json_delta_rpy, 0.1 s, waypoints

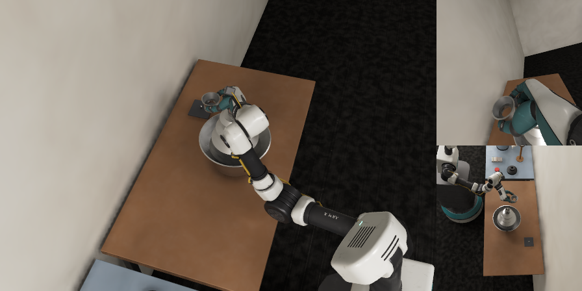R 676 -419 376, 84 -2 -55, -3 -100 0, 31, tips 16 14 124, 16 74 125, 6 45 63, -10 43 56, -22 42 51. Base. Camera 249 438 1397, 27 -55 -79, -92 -39 -4

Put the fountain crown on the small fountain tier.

{"arm": {"position": {"x": -33.4, "y": -57.9, "z": 18.4}, "rotation": {"roll": 0.0, "pitch": 0.0, "yaw": 0.6}, "grip": 0.16, "thumb": {"thumb_x": 1.9, "thumb_y": 23.1, "thumb_z": -4.0}, "index": {"index_x": 2.3, "index_y": -22.4, "index_z": -5.1}, "middle": {"middle_x": 0.0, "middle_y": -0.5, "middle_z": 0.6}, "ring": {"ring_x": -0.2, "ring_y": 0.3, "ring_z": -0.1}, "little": {"little_x": 0.4, "little_y": 0.0, "little_z": -0.1}}, "base": {"forward": -0.1, "left": -0.4, "turn_left": 0.0}}
